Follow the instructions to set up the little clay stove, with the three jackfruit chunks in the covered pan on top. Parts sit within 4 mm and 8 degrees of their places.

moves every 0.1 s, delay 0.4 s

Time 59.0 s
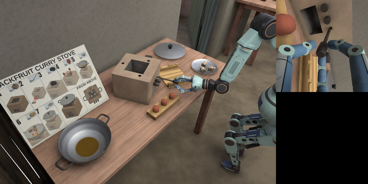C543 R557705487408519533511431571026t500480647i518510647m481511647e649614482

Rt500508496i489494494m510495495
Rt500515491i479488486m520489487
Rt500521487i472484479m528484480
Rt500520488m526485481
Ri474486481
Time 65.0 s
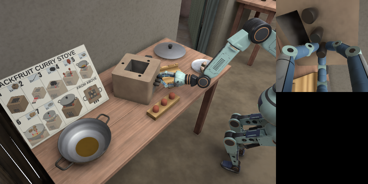C543 R533703495408519533511430571021t500483646i515509646m482510646e643621486

hold
R511500496
R521500493500500499500t500493500i507503500m494503500
R521499496500498495500t500481500i517509500m484509500
R516499504501496491500t500471500i526515500m474515500
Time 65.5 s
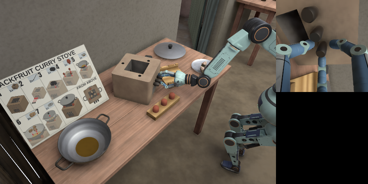C543 R534703495408519533511430571035t500474646i522513646m478513646e643621486

R515499518502495487500t500475500i523513500m477513500
R517498529502495484500t500485500
R519498539502495482500
R519498546503495482500
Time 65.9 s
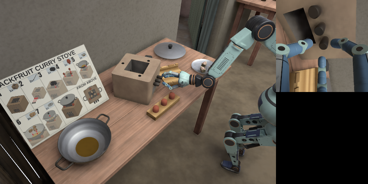C543 R541703494408524531506430571056t500463646i531517647m469518647e648615487

R519498549503496483500i501501500
R520497550502496483500
R520497549502495483500
R520498550502495483500
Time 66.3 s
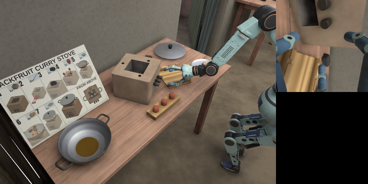C543 R549703508414544525483428568098t500443646i549528647m451528646e658605497

R520500549502495483500
R520500548502494483500
R520501547501493484500
R521502548500493484500
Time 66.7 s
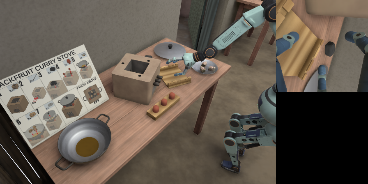C543 R558702529426564522461433563099t500443646i550529647m450528646e666600506

R520502548500493484500
R519502548501493484500
R519501549500492484500
R519500549500492485500
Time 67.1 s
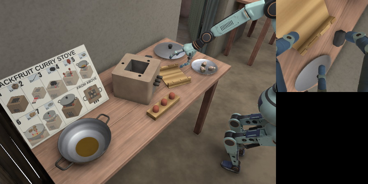C543 R566702548440578518442442557099t500443646i550529647m450529646e668600511

R519500550499493486500
R519500549499493486500
R518501547499493486500
R517502543499492487500
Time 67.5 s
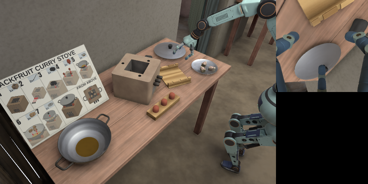C543 R577703572461591511421461548099t500443646i550529647m450529646e666607524

R514504535499492489500
R510507525499493490500
R505509514499495493500
R501509506499497496500
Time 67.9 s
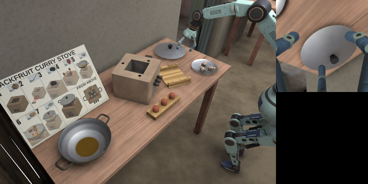C543 R586703593480598506410479539099t500443646i550529647m450529646e661620536

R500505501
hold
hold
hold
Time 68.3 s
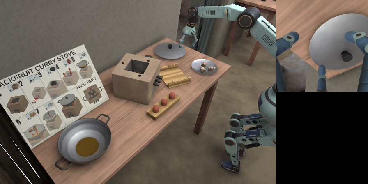C543 R590706602492600502405491531099t500443646i550529647m450529646e658630542

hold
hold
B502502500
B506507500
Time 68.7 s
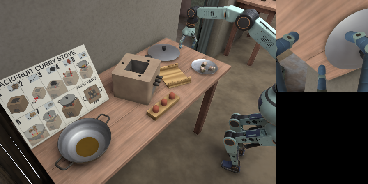C543 R590707602493600502405493530099t500443646i550529647m450529646e657632543

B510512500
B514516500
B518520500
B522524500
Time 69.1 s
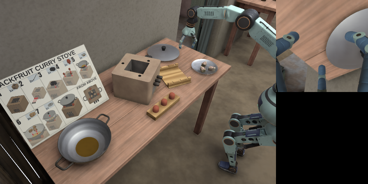C543 R590707602493600502405493530099t500443646i550529647m450529646e657632543

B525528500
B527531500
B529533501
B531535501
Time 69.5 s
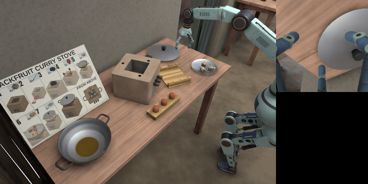C543 R581707600493600502405492530099t500443646i550529647m450529646e649632540

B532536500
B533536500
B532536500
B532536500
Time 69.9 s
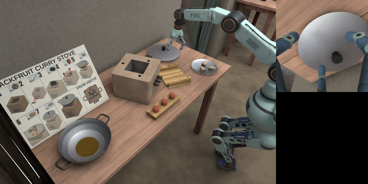C543 R562707593493600502405493530099t500443646i550529647m450529646e627632532

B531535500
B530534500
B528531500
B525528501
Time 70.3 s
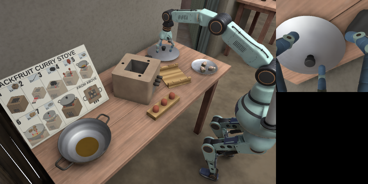C543 R543707587493600502405493530099t500443646i550529647m450529646e611632527

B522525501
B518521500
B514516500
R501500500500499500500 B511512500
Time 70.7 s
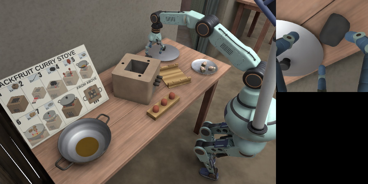C543 R522707580493600502405493530099t500443646i550529647m450529646e588632520

B507508500
R500500501500500500500
hold
hold
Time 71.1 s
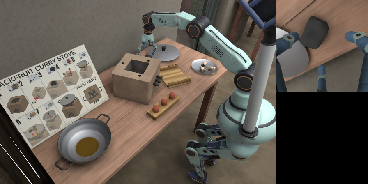C543 R512707576493600502405493530099t500443646i550529647m450529646e579632516

hold
hold
hold
B506499500
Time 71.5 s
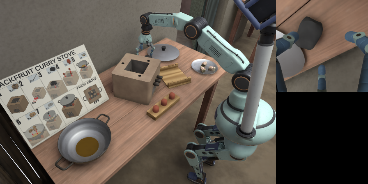C543 R510707576493600502405493529099t500443646i550529647m450529646e578633516

B514497500
B516496500
hold
hold
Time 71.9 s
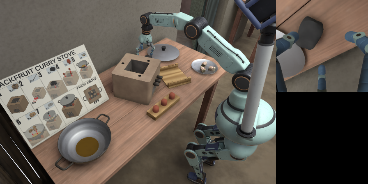C543 R510707576493600502405493529099t500443646i550529647m450529646e578633516

hold
hold
hold
hold
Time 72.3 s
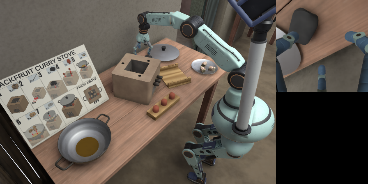C543 R506708580493600502405493529099t500443646i550529647m450529646e574633520

hold
R501505500499500497500
R502511500498499494500
R502515500498499492500
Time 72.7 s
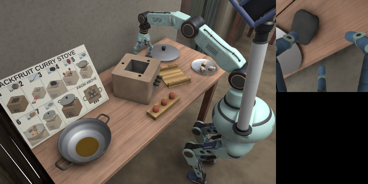C543 R506707579493600502405493529099t500443646i550529647m450529646e574633520

R502515499498499492500
R502514499498499494500
R501513500
R501508500
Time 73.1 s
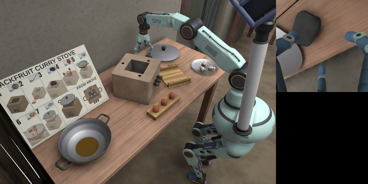C543 R507710579499600500404499529099t500443646i550529647m450529646e571640521

R501502500500500499500
hold
hold
R500501500
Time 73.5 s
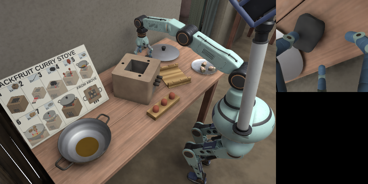C543 R508716579506600498404506528099t500443646i550529647m450529646e569647523

R500503500
R499504500
R500505500
R500506500
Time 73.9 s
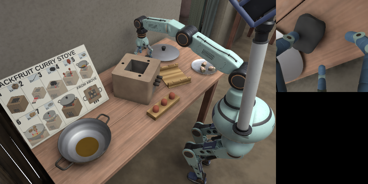C543 R508716579507600498404507528099t500443646i550529647m450529646e569648523

R500500500
hold
hold
hold
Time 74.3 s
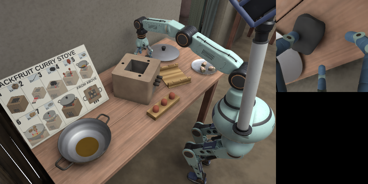C543 R508717579507600498404507528099t500443646i550529647m450529646e569648523

hold
Rt500499501
Rt500505500i496498500m505497500
R499503500
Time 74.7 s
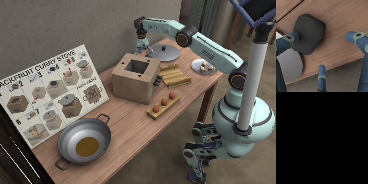C543 R508717579507600498404507528099t500443646i550529647m450529646e569648523

R498506500i496498500
R498506501i496498500m505498500
R497504501500500501500i496498500m505498500
R500498500500500503500t500504501i496498500m505498500
R503491499501500505500t500500501i496497500m504497500
R511490498502500507500i496497500m504497500
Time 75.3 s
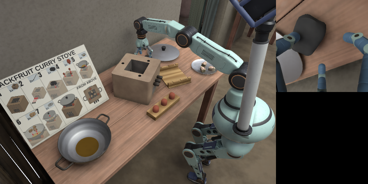C543 R508718579508600498404508528091t500444646i546527647m455526646e569650523

R517495496503500509500i496497500m504497500
R514506496503500508500i496498500m504498500
R507515497501500505500i496498500m504498500
R501515500500500502500i495498500m504498500
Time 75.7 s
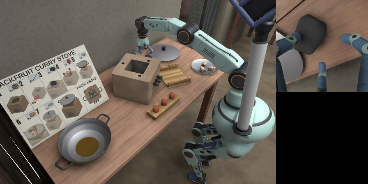C543 R509716579503600499404503528084t500446647i542524647m460523646e570644522

R499508501i495498500m504498500
R500503500i495497500m504498500
Ri496497500m504498500
Ri495497500m504497500
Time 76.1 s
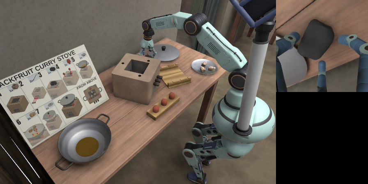C543 R513719577493600502404493527078t500444647i538522647m464521646e577628519

Ri495497500m504497500
Ri495497500m504497500
Ri495497500m504498500
Ri495497500m504498500
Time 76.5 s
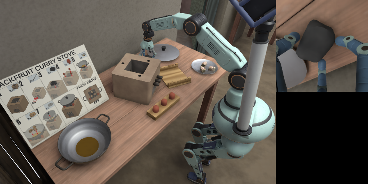C543 R513720577493600502404493527070t500444647i532518647m469518646e576629519

Ri495497500m504498500
Ri495497500m504498500
Ri495497500m504498500
Ri495497500m504497500
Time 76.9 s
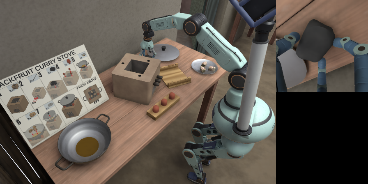C543 R513720577493600502404493527062t500444647i526515647m473515647e576629519

Ri500500499m504497500
Rm504497500
Rt500504500i495497498m503498499
Rt500510500i488493496m509495496
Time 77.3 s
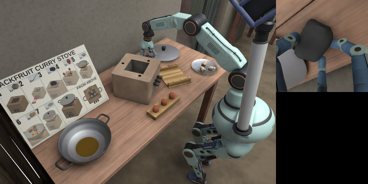C543 R513720577493600502404493527056t500444647i521513647m477513647e576629519

Rt500516498i482490492m514491492
Rt500516499i485490493
Rt500518498i489489494m509491495
Rt500517499i493488495m506490497
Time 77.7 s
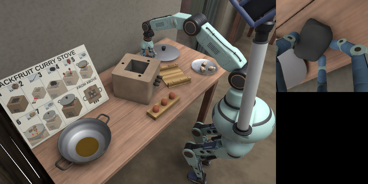C543 R513720577493600502404493527051t500444647i518512646m481512646e576629519

Rt500516499i494487495m505490497
R500497500i494486495
R499487498m504489496
R498474494
R496464484500501500500i495486494m503489496
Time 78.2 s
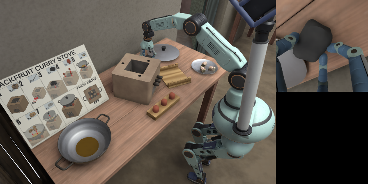C543 R513720577493600502404493527044t500445647i513512645m487511644e576629519

R494461475
R492460470i497486495m502490497
R492461469500501500500
R492461469
